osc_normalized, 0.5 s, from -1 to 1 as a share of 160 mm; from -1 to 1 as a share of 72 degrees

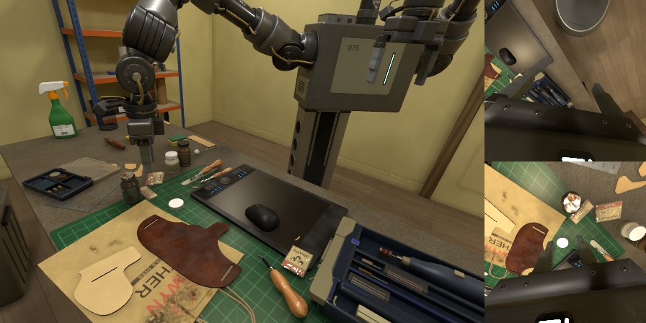R 398 -653 880, 0 0 -100, -98 -18 0, 42. L 381 -72 1100, 0 0 -100, 0 100 0, 110. Camera 916 -478 1167, -87 9 -47, 8 100 5

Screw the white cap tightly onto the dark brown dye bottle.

[0.073, 0.323, -0.257, -0.001, 0.002, 0.404, 0.03, 0.000, 0.000, 0.000, 0.000, 0.000, 0.000, -1.00]
